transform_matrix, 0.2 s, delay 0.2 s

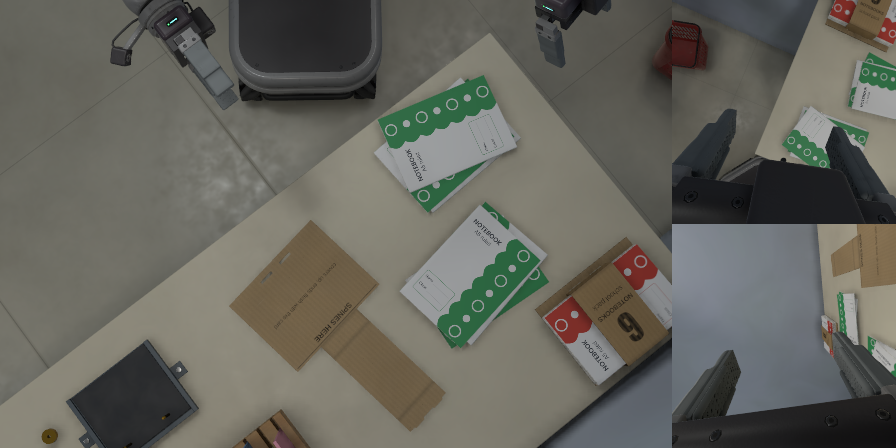R 501 -88 282, 80 59 -11, -9 -6 -99, 94. L 429 410 312, 28 34 -90, 76 -65 -1, 94. Base. Camera 812 63 1362, -11 0 -99, 2 100 0
right matrix: 0.598 -0.085 0.797 0.501 -0.802 -0.063 0.595 -0.088 -0.001 -0.994 -0.106 0.282; gripper: 0.094
left matrix: 0.587 0.761 0.278 0.429 0.681 -0.649 0.340 0.410 0.439 -0.010 -0.898 0.312; gripper: 0.094
base: 0.000 0.000 0.000

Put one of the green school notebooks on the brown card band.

right matrix: 0.598 -0.086 0.797 0.501 -0.801 -0.063 0.595 -0.088 -0.001 -0.994 -0.107 0.277
left matrix: 0.586 0.761 0.279 0.429 0.680 -0.649 0.340 0.410 0.439 -0.010 -0.898 0.307
